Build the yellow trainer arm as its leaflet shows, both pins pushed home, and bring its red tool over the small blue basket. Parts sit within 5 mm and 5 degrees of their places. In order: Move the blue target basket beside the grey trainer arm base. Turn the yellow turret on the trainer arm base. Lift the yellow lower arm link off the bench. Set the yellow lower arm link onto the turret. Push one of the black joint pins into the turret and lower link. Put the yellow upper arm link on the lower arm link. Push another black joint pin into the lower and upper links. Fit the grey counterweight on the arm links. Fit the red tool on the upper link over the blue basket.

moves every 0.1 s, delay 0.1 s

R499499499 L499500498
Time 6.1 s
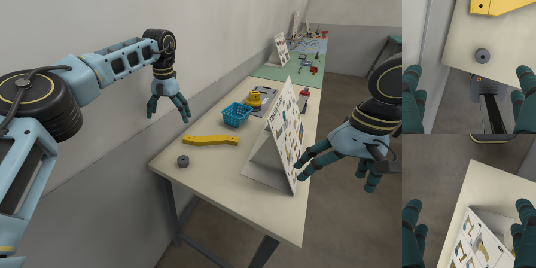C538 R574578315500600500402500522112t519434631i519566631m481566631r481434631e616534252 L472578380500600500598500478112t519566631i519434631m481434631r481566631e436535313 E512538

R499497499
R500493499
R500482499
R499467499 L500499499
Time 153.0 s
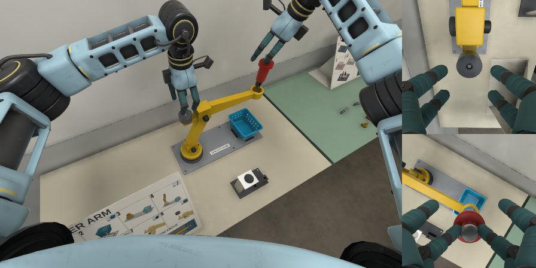C557 R552584384471594518555500584073t518455631i519544631m481518629r481483629e583552300 L487600346497600499546500411052t519534630i519466631m481466631r481534631e423556308 E503557

hold
R500500498
R500502498
R500506498
R500511497
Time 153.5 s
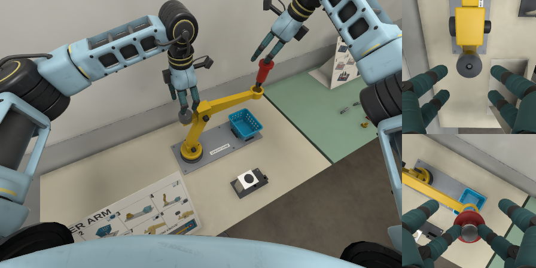C557 R552584384471594518554500584073t518455631i519544631m481518629r481483629e583552300 L487600346497600499546500411052t519534630i519466631m481466631r481534631e423556308 E503557

R500516497
R500519498
R500517498
R500514498
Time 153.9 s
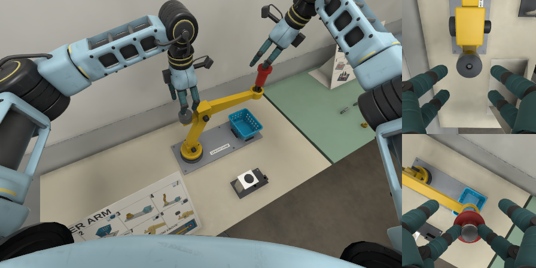C557 R552591384471594518555500584073t518455631i519544631m481518629r481483629e584556300 L487600346497600499546500411052t519534630i519466631m481466631r481534631e422556308 E503557

hold
R499503497
R499500497
hold
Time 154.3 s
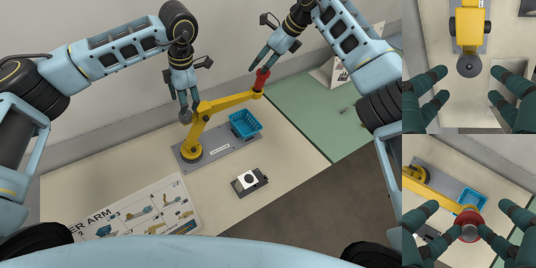C557 R552594384471594518554500584073t518455631i519544631m481518629r481483629e585557299 L487600346497600499546500411052t519534630i519466631m481466631r481534631e423556308 E503557

hold
R500500498
R500501498
R500502498
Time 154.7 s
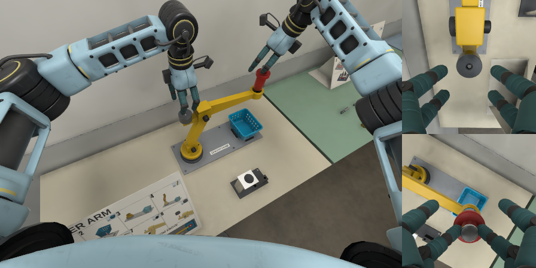C557 R552594384471594518554500584073t518455631i519544631m481518629r481483629e585557299 L487600346497600499546500411052t519534630i519466631m481466631r481534631e423556308 E503557

R499503498499499500500
R499503498
R499503497
R499504497
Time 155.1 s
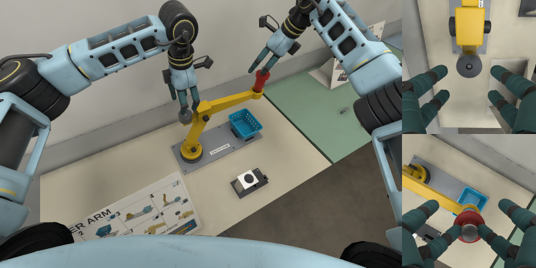C557 R552595384471594517554501584073t518455631i519544631m481518629r481483629e584557300 L487600346497600499546500411052t519534630i519466631m481466631r481534631e423556308 E503557

R499505497
R500505498
R500505498
R499505498
